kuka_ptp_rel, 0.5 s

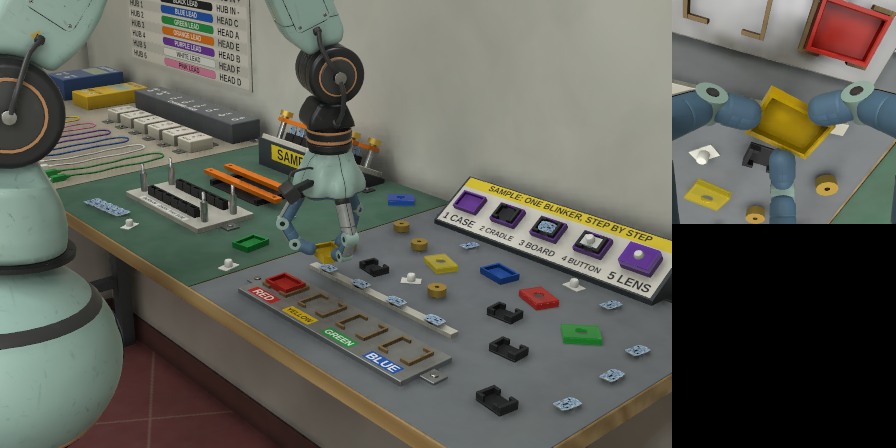R joints 16 21 127 7 24 -99, 344 -107 852, 0 1 -100, 24 97 1, 35, tips 0 -24 132, 23 12 133, -24 12 133. Torso joints 253. Base. Camera -369 -965 1327, 60 71 -36, 76 -65 0

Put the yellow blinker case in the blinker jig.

PTP_REL {A1 9.84, A2 0.68, A3 5.30, A4 5.91, A5 -5.33, A6 -28.28}
GRIP(20.1)
